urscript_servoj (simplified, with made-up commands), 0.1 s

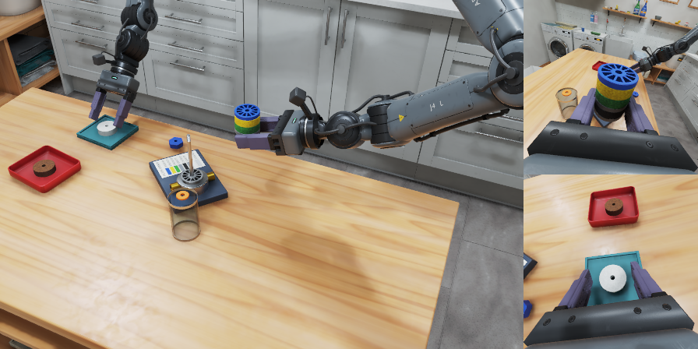R joints 44 67 -109 95 16 -9 -111, 430 -338 47, 63 33 -71, 47 -88 0, 70. L joints 30 67 -108 123 35 6 -147, 292 114 199, 56 -79 -26, -82 -58 0, 51. Torso joints 628. Base. Camera 802 849 809, -47 -63 -63, -81 59 1
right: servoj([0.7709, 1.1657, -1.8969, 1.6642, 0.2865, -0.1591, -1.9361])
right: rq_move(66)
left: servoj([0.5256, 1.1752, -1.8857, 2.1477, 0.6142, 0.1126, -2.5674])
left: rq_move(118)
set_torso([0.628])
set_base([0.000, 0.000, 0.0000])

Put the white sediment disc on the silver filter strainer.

right: servoj([0.7530, 1.1320, -1.8947, 1.6179, 0.3006, -0.1504, -1.9303])
left: servoj([0.5255, 1.1751, -1.8858, 2.1473, 0.6146, 0.1138, -2.5673])
left: rq_move(134)
set_base([0.000, 0.000, -0.0003])
